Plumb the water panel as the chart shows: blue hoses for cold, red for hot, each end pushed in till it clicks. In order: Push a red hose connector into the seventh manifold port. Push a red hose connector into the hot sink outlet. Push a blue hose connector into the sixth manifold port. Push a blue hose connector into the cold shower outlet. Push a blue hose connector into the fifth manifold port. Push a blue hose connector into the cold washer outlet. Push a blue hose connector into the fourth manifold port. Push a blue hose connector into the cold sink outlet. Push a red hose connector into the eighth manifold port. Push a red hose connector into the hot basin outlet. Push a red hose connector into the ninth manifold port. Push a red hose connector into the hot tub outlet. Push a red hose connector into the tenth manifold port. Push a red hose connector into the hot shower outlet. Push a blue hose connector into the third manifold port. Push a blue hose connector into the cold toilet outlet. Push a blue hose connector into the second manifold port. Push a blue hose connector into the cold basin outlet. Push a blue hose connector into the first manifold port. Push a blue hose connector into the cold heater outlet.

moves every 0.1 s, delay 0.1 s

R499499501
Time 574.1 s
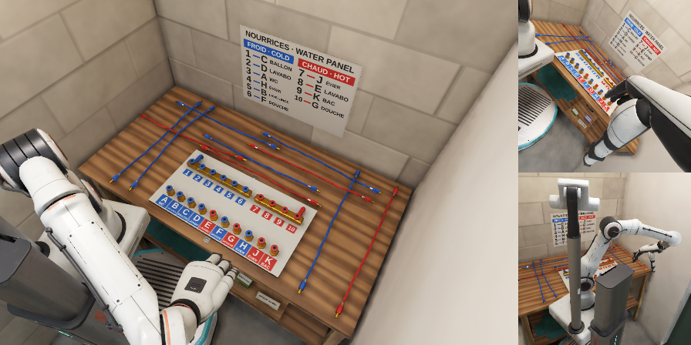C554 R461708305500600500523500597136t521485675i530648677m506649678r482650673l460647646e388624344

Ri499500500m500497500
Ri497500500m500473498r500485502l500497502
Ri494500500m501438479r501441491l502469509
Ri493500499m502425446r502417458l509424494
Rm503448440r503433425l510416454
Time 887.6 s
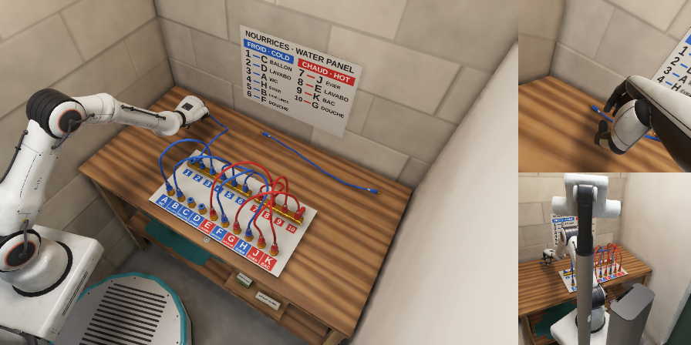C554 R421761515497591541549466580010t524544655i525589657m509562605r486557594l470556584e372644396

R515501516501502512500
R516502515501503511500
R517504514501504510500
R519506513500505510500
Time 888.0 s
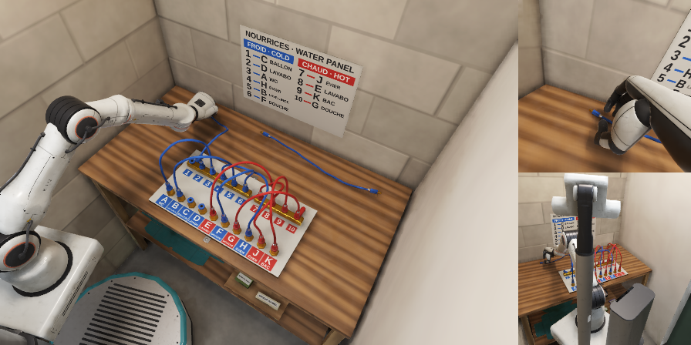C554 R426762523481589542557475578010t524544655i525589657m509562605r486557594l470556584e378653399

R521508512500507510500
R520510512500508509500
R517512512500508507500
R512512510500507505500
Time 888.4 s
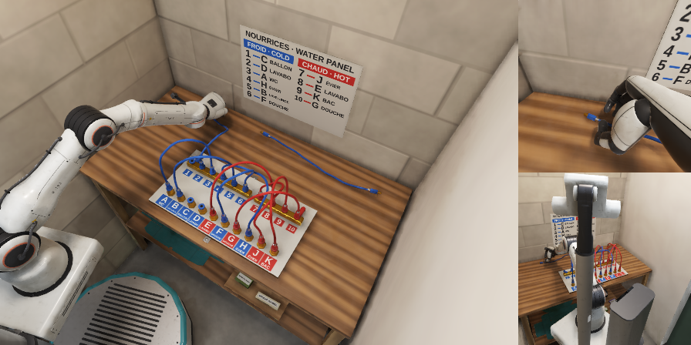C554 R434766529471586543567486573010t524544655i525589657m509562605r486557594l470556584e383664402

R506511509500505504500
R501508507
R498505504501502500500
R498501502
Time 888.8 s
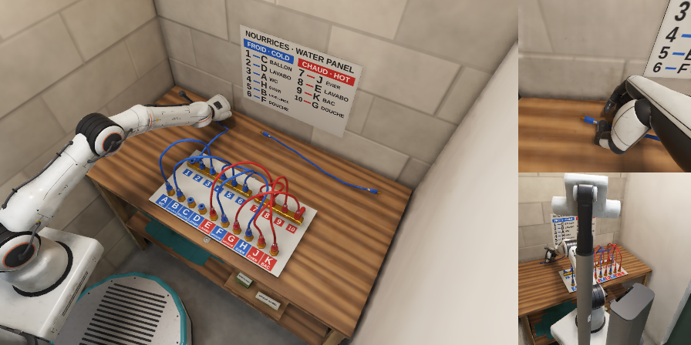C554 R437772533468584544573492568010t524544655i525589657m509562605r486557594l470556584e384673405

hold
hold
hold
hold
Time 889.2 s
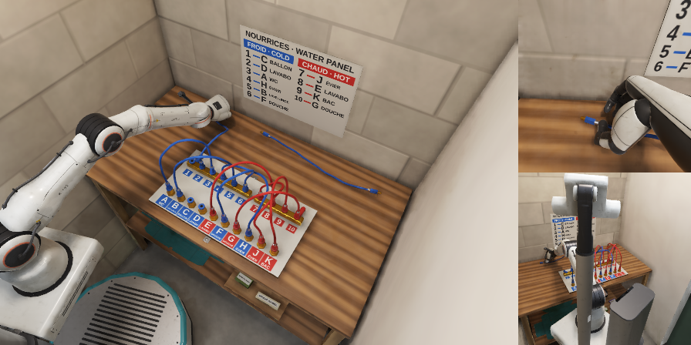C554 R437772534469584545573491567010t524544655i525589657m509562605r486557594l470556584e384673405

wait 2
R498499499
hold
R499499499
hold
R499499499
R497501501
R495504504
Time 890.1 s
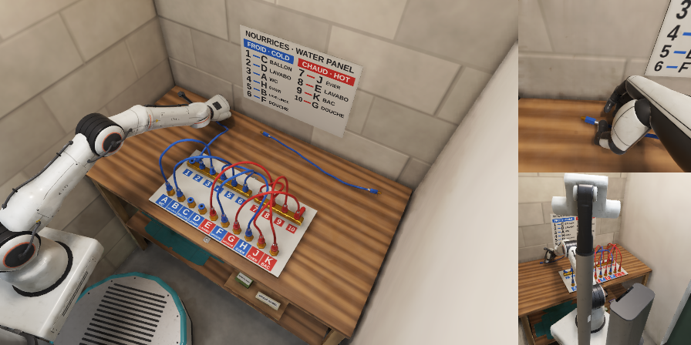C554 R436772534469584545574491567010t524544655i525589657m509562605r486557594l470556584e384673405

R492508507
R491510509
R491511508
R493511506
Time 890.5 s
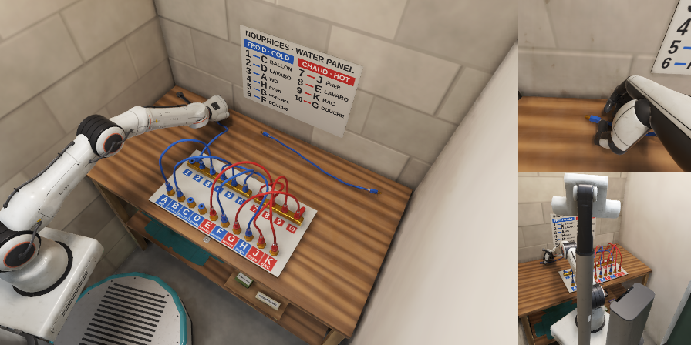C554 R433776537469584545573491567010t524544655i525589657m509562605r486557594l470556584e383677407

R495507504
R497505502
hold
hold
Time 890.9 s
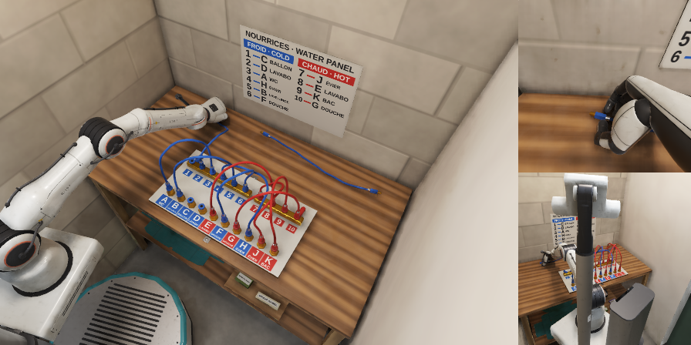C554 R431780539469584545573491567010t524544655i525589657m509562605r486557594l470556584e382681409

R499499499
hold
Rt500503500i500497500
R499499498500500501500t500505500i500495500
Ri500495500
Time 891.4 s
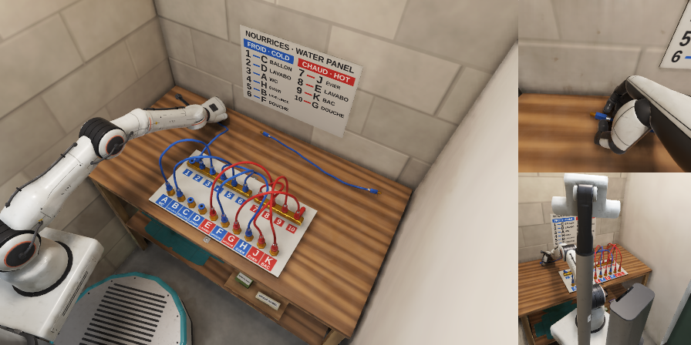C554 R431780539469584545574491567007t524546655i525588657m509562605r486557594l470556584e382681409

R500498498t500503500i500495500
Rt500502500i501494500
Rt500503500i501494500
Rt500503500i501494500
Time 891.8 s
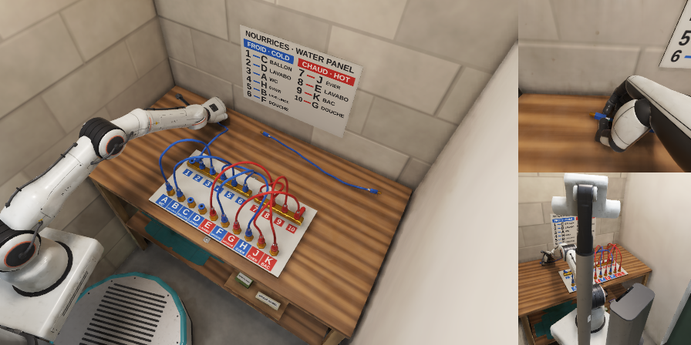C554 R431780539468583545574492567001t524550655i526582658m509562605r486557594l470556584e382681409

Rt501503498i501495497
Rt502512493i502487492m500500496r500500496l500500497
Rt503521488i504480486l501500496
Rt503524487i504479486m500500495r500500496
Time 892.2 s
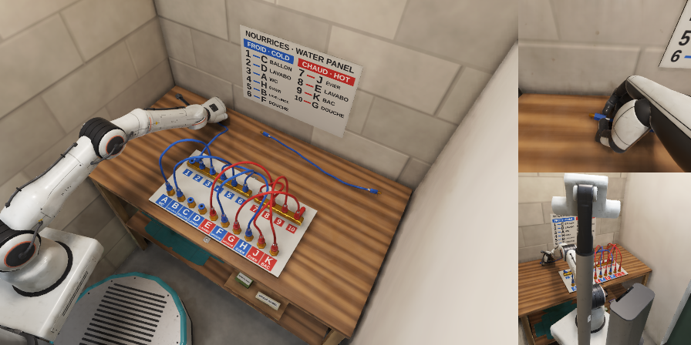C554 R431780539468583545574492567001t524549655i526580657m509562603r486557591l470556583e382681409

Rt504526486i505477486m500500496r500500496l501501496
R499496499m500500496r500500496
R499492498m500500496r500501496l500501497
R495487495499498499500m500500496r499501496l500501497
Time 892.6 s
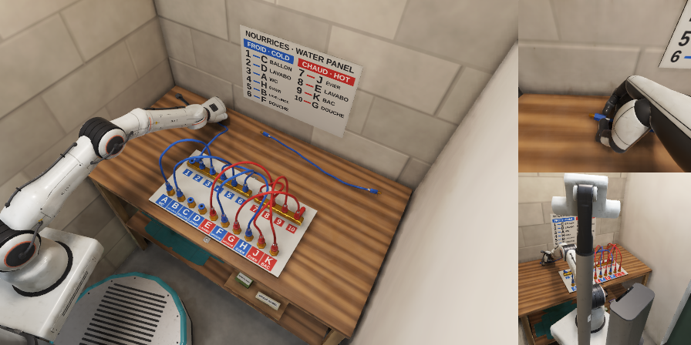C554 R431779539468583545574492567001t523549656i526580657m509562597r486557586l470557578e382680409

R490483491498495498500m500500496r499501496l500501497
R482481483496490497500m500500496r500501496l500501497
R474482474494486496500i505478486m500501496r500501497l500501497
R465483466494483495500
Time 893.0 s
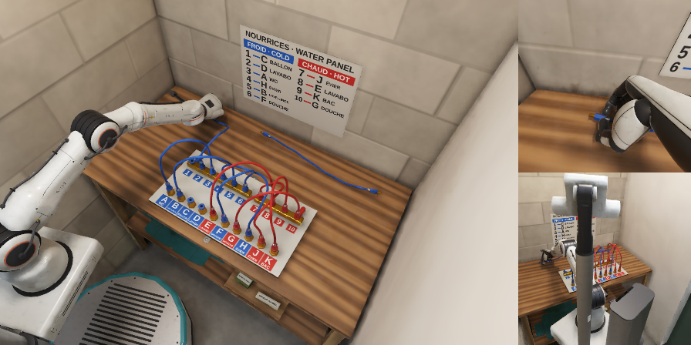C554 R426772534467586538566492575001t523549656i526580657m509562592r486558582l469558574e381671407

R458485462494480495500m500502498r499502498l500501499
R455485460494479495500
R455483459496479495500
R456478458498479495500
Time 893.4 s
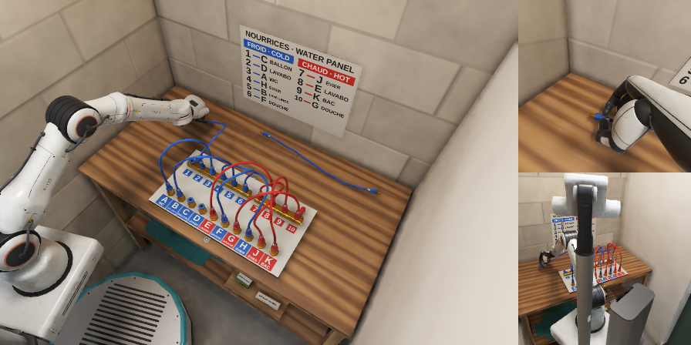C554 R409766516468592523543492590002t523549656i526580657m509564589r486560580l469560572e376653400

R458473458499479495500
R459468457500478494500
R462466456502479493500
R467463455504479492500
